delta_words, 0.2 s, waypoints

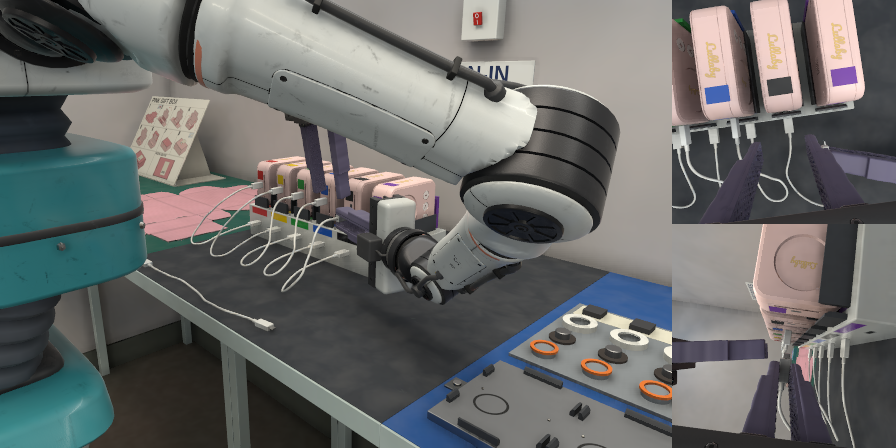R 15 229 820, -44 -1 90, -1 100 0, 12. L -10 190 883, 13 98 13, 69 0 -73, 50. Base. Camera 349, 0 28 96, 100 0 0

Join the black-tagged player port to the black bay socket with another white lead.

R left 11 down 4 away 44 tipaway 0 close 12 L left 14 up 48 away 2 tipaway 0 B500500500
